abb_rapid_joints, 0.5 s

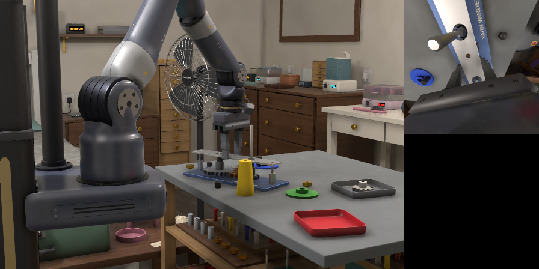R joints -32 42 92 0 47 92, 437 239 77, 1 0 -100, -87 -50 -1, 43. Torso joints 465. Base. Camera -139 -1289 389, 30 94 -16, 95 -30 -1
MoveAbsJ [-32.3,41.5,91.6,0.0,46.5,92.3], vmax, fine, tool0;
g_MoveTo 43.1;
Set_torso [465.1];
Set_base [0.0,0.0,0.0];

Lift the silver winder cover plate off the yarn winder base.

MoveAbsJ [-32.4,32.2,88.2,-0.1,59.3,92.4], vmax, fine, tool0;
g_MoveTo 33.5;
